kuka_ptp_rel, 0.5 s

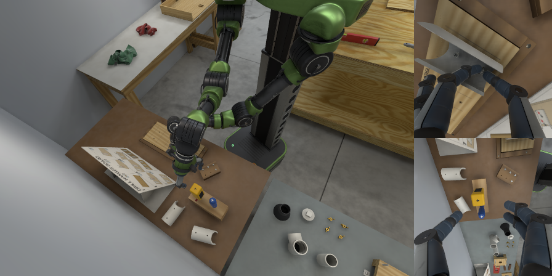R joints -38 69 49 -13 -79 -162, 692 223 1184, 0 0 -100, -95 -30 0, 74, tips 0 -46 145, 12 45 147, -12 45 147. L joints -29 35 67 -33 -90 -111, 632 -26 898, -8 -5 -100, 72 69 -9, 41, tips 0 8 145, 12 -10 147, -12 -89 139. Torso joints 642. Base. Camera 744 519 1907, -24 -46 -86, -78 62 -11

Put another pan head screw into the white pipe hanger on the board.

R: GRIP(74.6)
L: PTP_REL {A1 -0.01, A2 -0.14, A3 -0.70, A4 0.00, A5 0.69, A6 0.47}
L: GRIP(26.2)
